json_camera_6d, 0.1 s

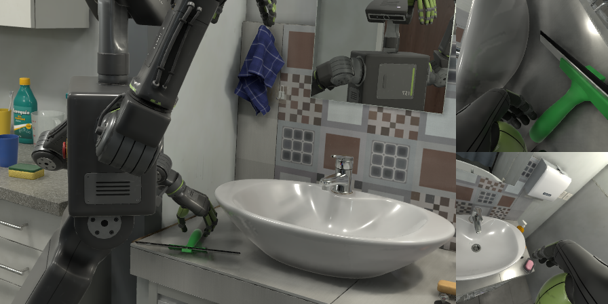R 28 -285 1406, -5 97 22, 98 0 21, 96, tips 15 -12 123, 21 106 124, 4 106 125, -13 107 122, -28 104 102. L -91 219 1843, -2 79 61, -98 -13 13, 46, tips 15 -16 124, 21 -77 125, 4 -77 125, -13 -78 122, -28 -80 109. Camera 658, 4 -97 -22
{"right": {"position": [0.028, -0.285, 1.406], "rotation": [-0.207, -0.226, 0.952, 0.977, -0.002, 0.212], "gripper": 0.096, "thumb": [0.015, -0.012, 0.123], "index": [0.021, 0.106, 0.124], "middle": [0.004, 0.106, 0.125], "ring": [-0.013, 0.107, 0.122], "little": [-0.028, 0.104, 0.102]}, "left": {"position": [-0.091, 0.219, 1.843], "rotation": [-0.178, 0.597, -0.782, -0.984, -0.126, 0.127], "gripper": 0.046, "thumb": [0.015, -0.016, 0.124], "index": [0.021, -0.077, 0.125], "middle": [0.004, -0.077, 0.125], "ring": [-0.013, -0.078, 0.122], "little": [-0.028, -0.080, 0.109]}}

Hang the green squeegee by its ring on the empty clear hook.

{"right": {"position": [0.028, -0.285, 1.405], "rotation": [-0.207, -0.228, 0.952, 0.977, -0.003, 0.212], "gripper": 0.096, "thumb": [0.015, -0.012, 0.123], "index": [0.021, 0.106, 0.124], "middle": [0.004, 0.106, 0.125], "ring": [-0.013, 0.107, 0.122], "little": [-0.028, 0.104, 0.102]}, "left": {"position": [-0.091, 0.218, 1.843], "rotation": [-0.180, 0.585, -0.791, -0.983, -0.137, 0.123], "gripper": 0.046, "thumb": [0.015, -0.015, 0.124], "index": [0.022, -0.076, 0.125], "middle": [0.004, -0.077, 0.125], "ring": [-0.012, -0.077, 0.122], "little": [-0.028, -0.080, 0.109]}}
